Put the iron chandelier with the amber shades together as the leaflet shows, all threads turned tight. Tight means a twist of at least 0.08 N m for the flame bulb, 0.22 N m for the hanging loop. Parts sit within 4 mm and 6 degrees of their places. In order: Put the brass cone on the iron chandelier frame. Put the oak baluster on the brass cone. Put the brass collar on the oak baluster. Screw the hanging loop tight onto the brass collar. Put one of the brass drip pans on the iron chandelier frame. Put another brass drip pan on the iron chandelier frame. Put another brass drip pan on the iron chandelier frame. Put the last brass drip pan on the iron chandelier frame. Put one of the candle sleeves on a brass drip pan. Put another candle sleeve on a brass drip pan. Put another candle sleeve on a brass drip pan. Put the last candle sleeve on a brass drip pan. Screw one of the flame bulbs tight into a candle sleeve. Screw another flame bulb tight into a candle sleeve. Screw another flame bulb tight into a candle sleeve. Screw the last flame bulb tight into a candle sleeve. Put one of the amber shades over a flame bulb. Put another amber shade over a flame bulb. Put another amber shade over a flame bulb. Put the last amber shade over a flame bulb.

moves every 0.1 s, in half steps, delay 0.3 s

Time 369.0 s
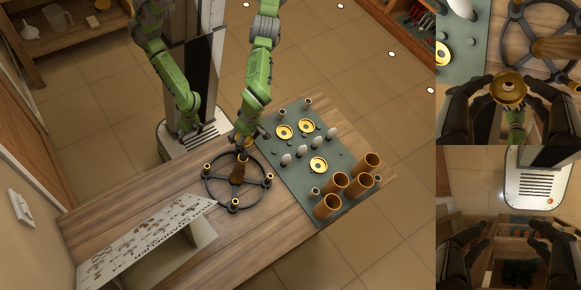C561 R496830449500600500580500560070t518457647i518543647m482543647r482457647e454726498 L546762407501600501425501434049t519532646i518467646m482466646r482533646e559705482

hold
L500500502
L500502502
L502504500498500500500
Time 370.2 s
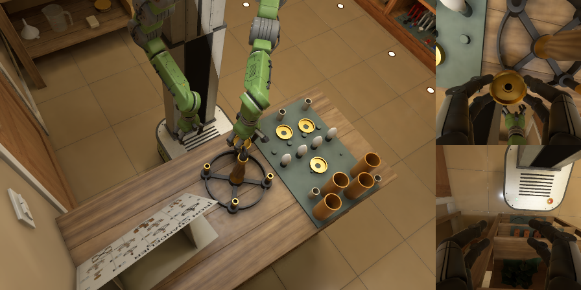C561 R496830449500600500580500560070t518457647i518543647m482543647r482457647e454726498 L546767407500600500425500433049t519532646i518467646m482466646r482533646e559708483

hold
L500518502t500479494i500531490m500531490r500469490
L500536502t500471490i500540484m500541484r500459484
L500546502i500541483m500542483r500458483
L500542502
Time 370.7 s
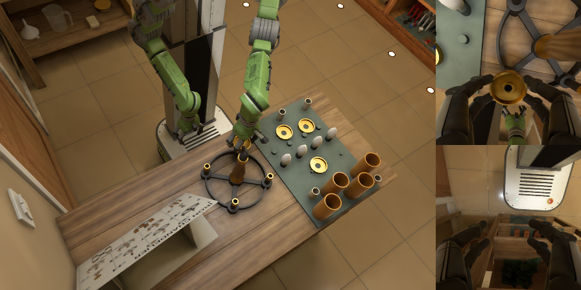C561 R496830449500600500580500560070t518457647i518543647m482543647r482457647e454726498 L546768407500600500425500433049t519532646i518467646m482466646r482533646e559709483

L502534502
L500526502t499478493i500532489m500532489r500468489
Lt500492498i500512498m500512498r500488498
L500502504t500501500i500499500m500499500r500501500
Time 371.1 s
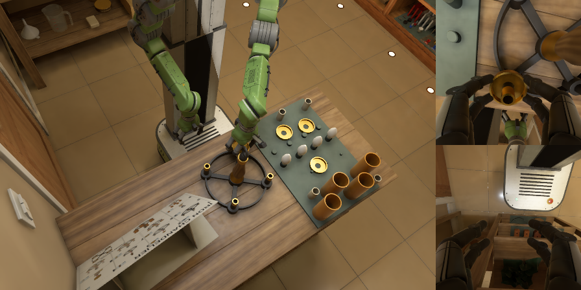C561 R496830449500600500580500560070t518457647i518543647m482543647r482457647e454726498 L546777407500600500425500433047t520531646i518468646m482467646r482532646e559712483

Lt500501500i500499500m500499500r500501500
Lt500501500i500499500m500499500r500501500
Lt500502500i500499500m500499500r500501500
Lt500505500i500495500m500495500r500505500
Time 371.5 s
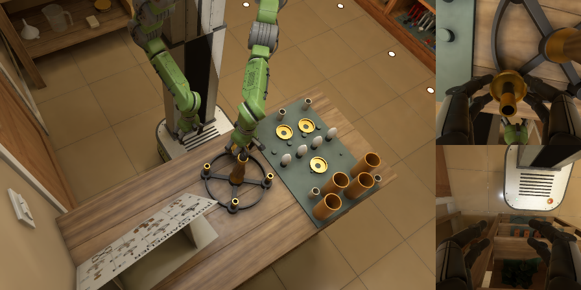C561 R496830449500600500580500560070t518457647i518543647m482543647r482457647e454726498 L546780407500600500425500433049t520532646i518467646m482466646r482534646e559713483

Lt499506500i500494500m500494500r500505500
hold
Lt499502500i500498500m500499500r500501500
hold
hold
